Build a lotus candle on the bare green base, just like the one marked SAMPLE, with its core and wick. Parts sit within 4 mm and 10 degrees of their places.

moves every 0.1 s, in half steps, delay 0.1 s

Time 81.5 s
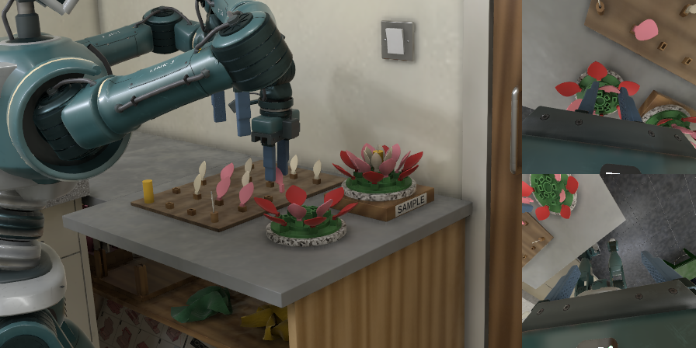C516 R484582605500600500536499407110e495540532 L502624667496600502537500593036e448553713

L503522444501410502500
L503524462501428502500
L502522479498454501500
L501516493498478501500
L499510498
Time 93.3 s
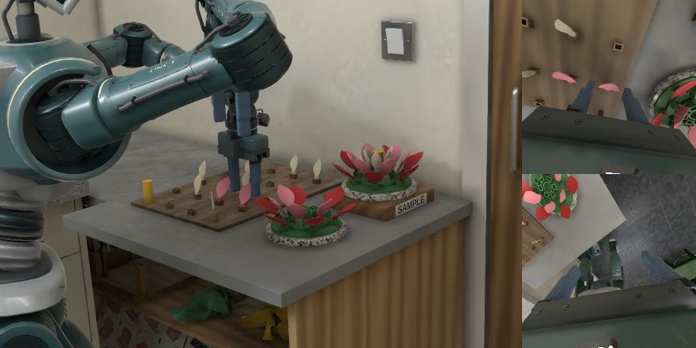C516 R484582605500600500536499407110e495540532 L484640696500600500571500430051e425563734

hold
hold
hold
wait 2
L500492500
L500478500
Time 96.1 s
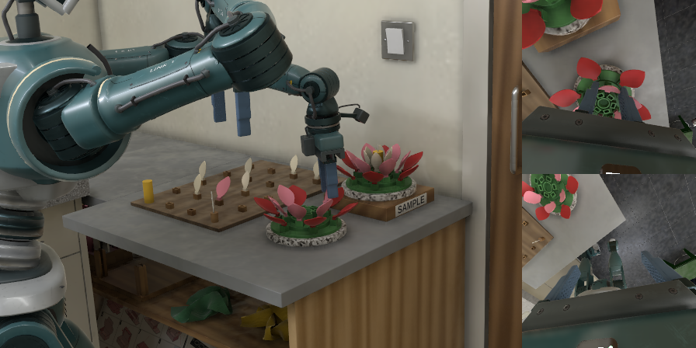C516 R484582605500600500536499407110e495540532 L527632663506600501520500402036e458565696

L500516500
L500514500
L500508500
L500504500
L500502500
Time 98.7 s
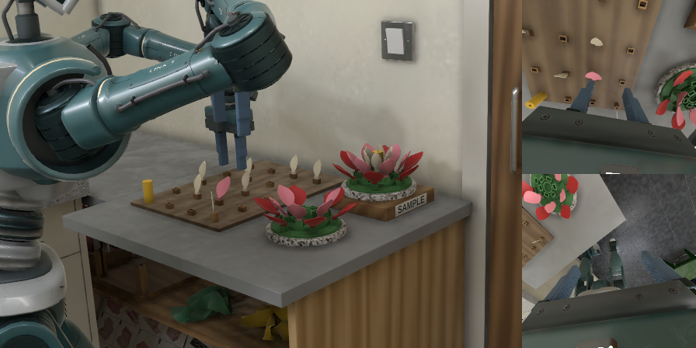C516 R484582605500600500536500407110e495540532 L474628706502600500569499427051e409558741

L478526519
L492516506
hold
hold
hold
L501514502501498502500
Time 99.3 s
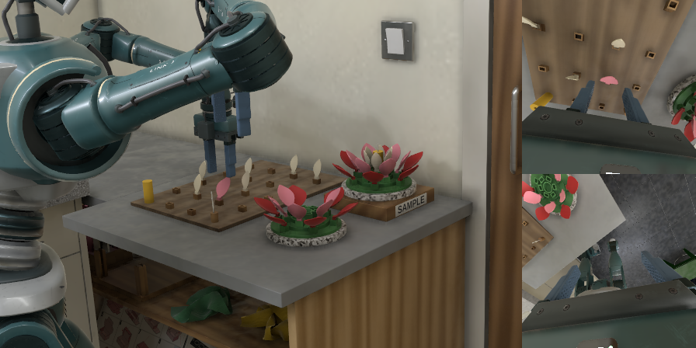C516 R484582605500600500536499407110e495540532 L471631709501600500570499429051e406559742

L500528500
L500536500
L500534500
L500528500
L500518500500500500481
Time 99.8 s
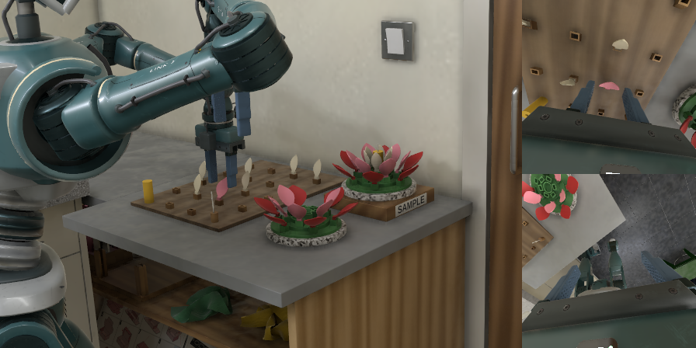C516 R484582605500600500536499407110e495540532 L471639709500600500571500430051e408563742

hold
L500502500
hold
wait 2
L500498500
L500488500
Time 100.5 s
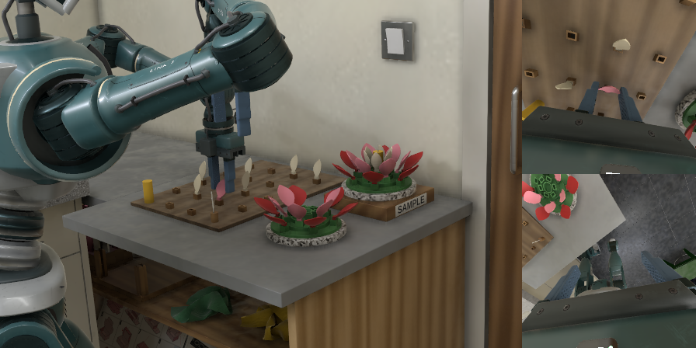C516 R484582605500600500536499407110e495540532 L471641709500600500571500430036e408563742

L502472499
L506446495500496500500e499474498
L518426486502492499500e512462492
L541422469502488499500e540462482
L566432451502482499500e568470472
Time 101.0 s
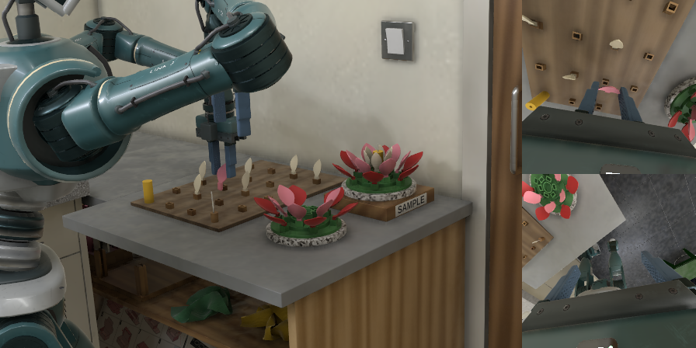C516 R484582605500600500536499407110e495540532 L474628707501600501574500433036e411556740

L584452438504478498500e590476457
L592474430504476498500e600484444
L594490427504476498500e601490433
L596500426503476497500
L597514428503476497500
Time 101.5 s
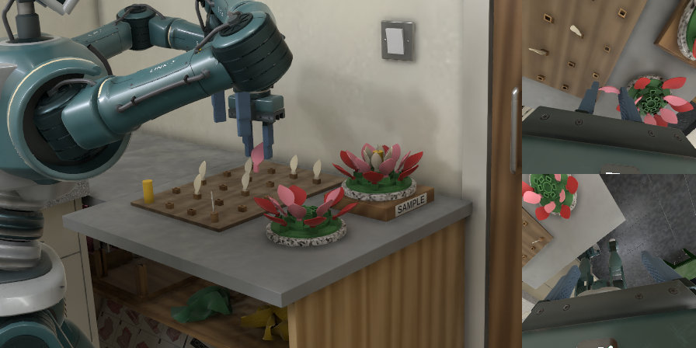C516 R484582605500600500536499407110e495540532 L498618689500600504587502450036e437552724

L593524430503476497500
L577540441503480497500
L557550457503484497500
L534548478503490497500
L515536493
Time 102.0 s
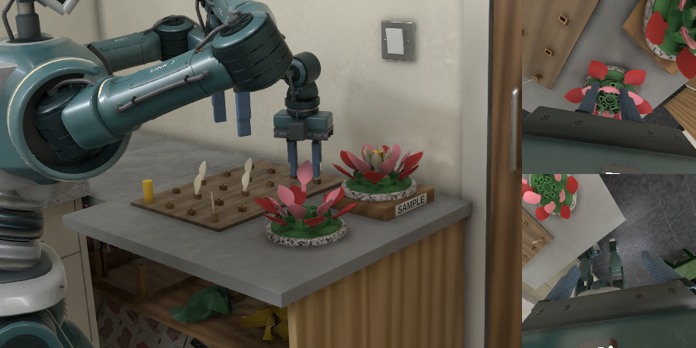C516 R484582605500600500536499407110e495540532 L518627673501600506594501467036e454559705

L503520501
hold
hold
hold
L500504500498498501500
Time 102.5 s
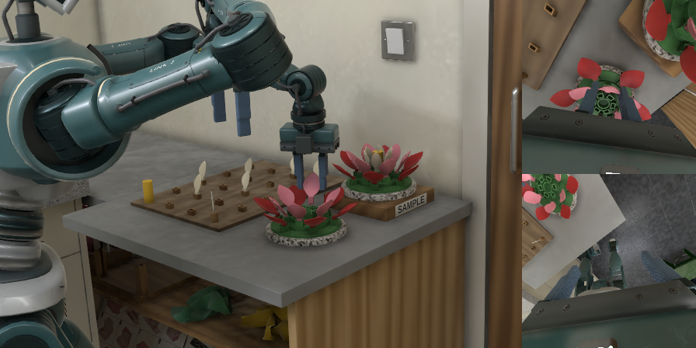C516 R484582605500600500536499407110e495540532 L519631673502600507595501468036e454561704

L498508501
L498512501
L500516500
L500516500
L500514500
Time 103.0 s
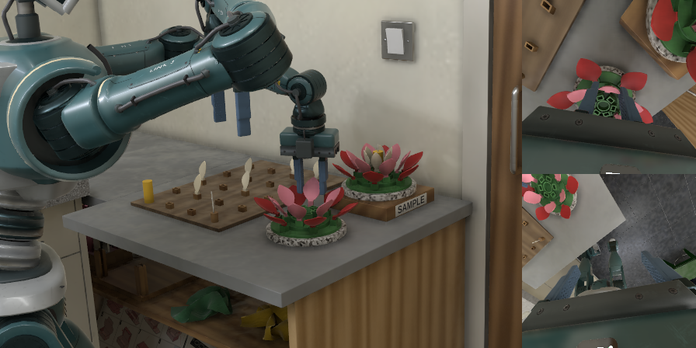C516 R484582605500600500536499407110e495540532 L519634673501600506595501469036e454562704

L500508500499500498500
hold
hold
hold
L500500500500500500510
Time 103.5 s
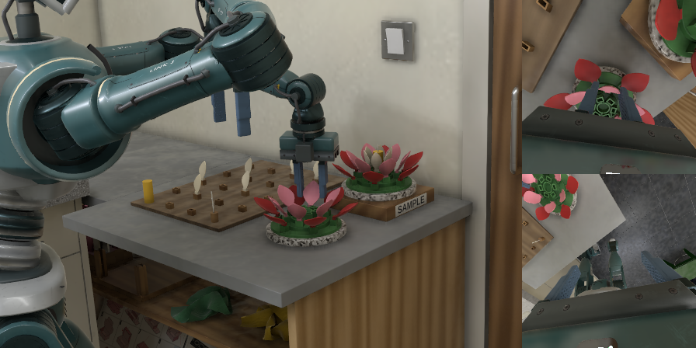C516 R484582605500600500536499407110e495540532 L519635673502600506595500469036e454563705

L500500500500500500507
hold
hold
L500492500
L500480500
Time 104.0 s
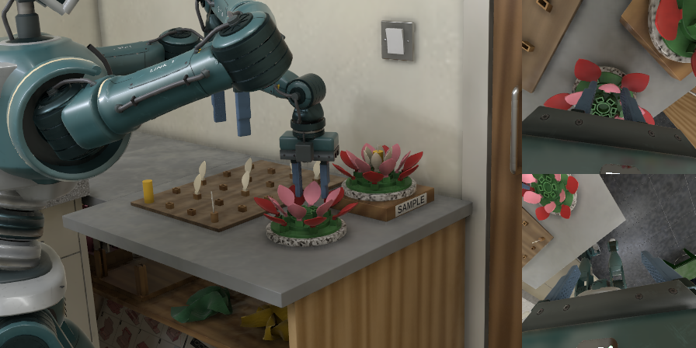C516 R484582605500600500536499407110e495540532 L519635673502600506595500469043e454563705

L488464503502502499500
L466452507504506498500
L453454528504512498500
L452466559506518499500
L468482591510522498500
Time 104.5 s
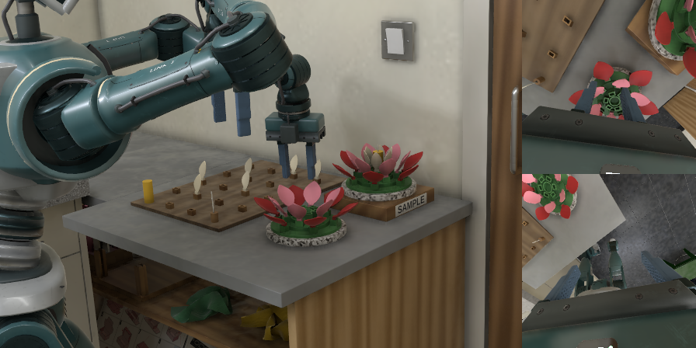C516 R484582605500600500536500407110e495540532 L510624679504599509592500460043e446555715

L492494613509524496500e451490553
L513500626509524496494e461496540
L528502630511524495500
L537508626510524493500
L546512622508524494500
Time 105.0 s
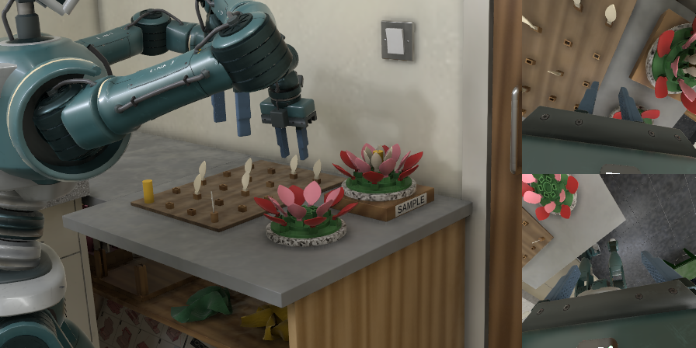C516 R484582605500600500536500407110e495540532 L514624712512598516580500441037e437556725

L552516615508522494500
L551522600508518494500
L540524574506514495500
L526522543
L514516518501502497500
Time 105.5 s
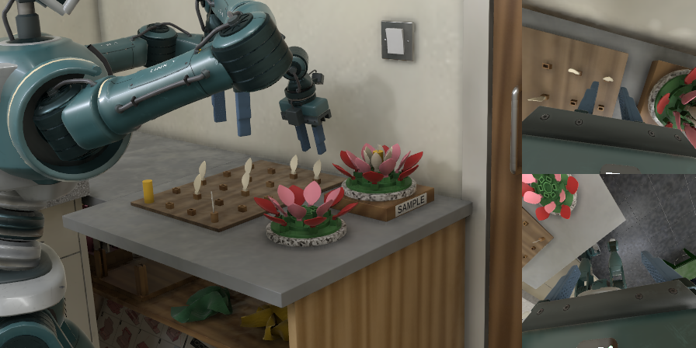C516 R484582605500600500536499407110e495540532 L525629736518596519571501429037e441563722

L506508504
hold
hold
L500518500
L502534499
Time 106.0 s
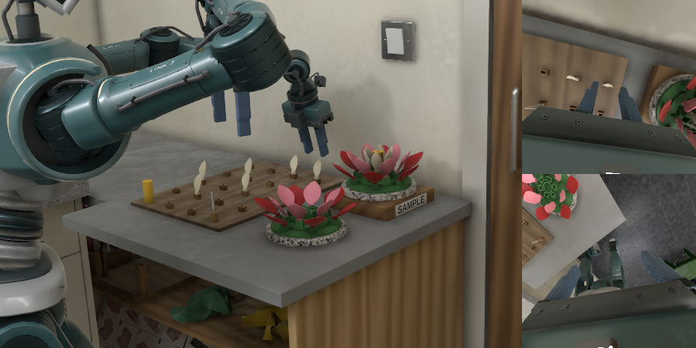C516 R484582605500600500536499407110e495540532 L525631737519596520571500429037e441565722

L502544499
L500542500
L499534498
L500520500499500498481
L500510500
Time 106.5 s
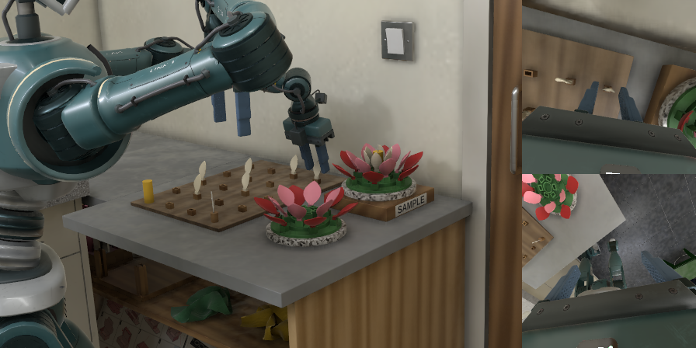C516 R484582605500600500536499407110e495540532 L525641737519596519571500429031e442570720

hold
hold
L502498499
L500490500
L499478498
L498462495500494500500
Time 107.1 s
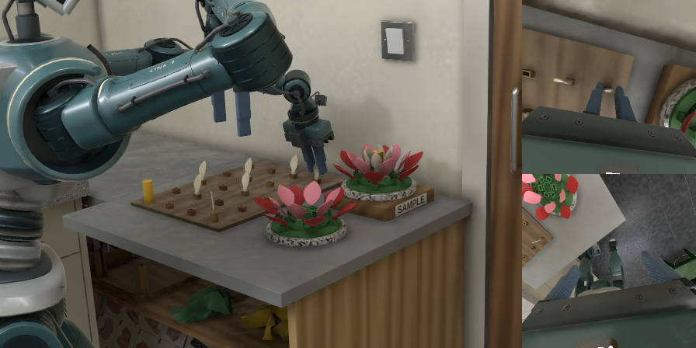C516 R484582605500600500536499407110e495540532 L525641737520596519571500429022e442569721

L495448489500480500500
L487440471501454502500
L476440447501428502500
L471450425503410501500e521454473
L468462414503400501500
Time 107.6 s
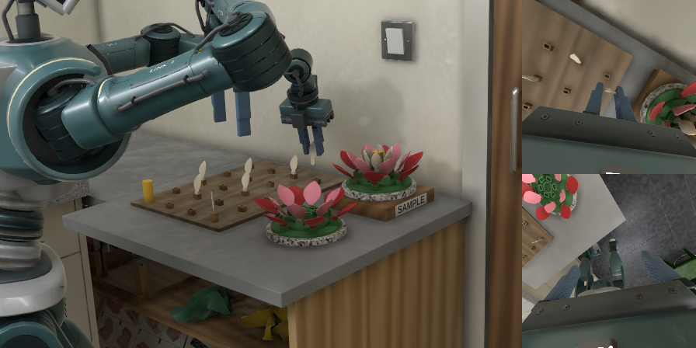C516 R484582605500600500536499407110e495540532 L522625728510596526593500464022e443558719

L467474407502394499500
L469482402500394500500
L472488399501394502500
L473492396501394502500
L477498394501394502500
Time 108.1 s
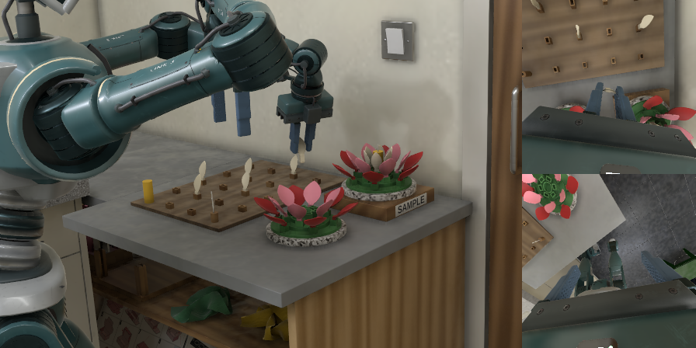C516 R484582605500600500536499407110e495540532 L514620704486596525587500550022e450555709

L479500395500394500500
L482504392502394499500
L487508392501394502500
L494514393501396502500e509508481
L500520402500398500500e508504488
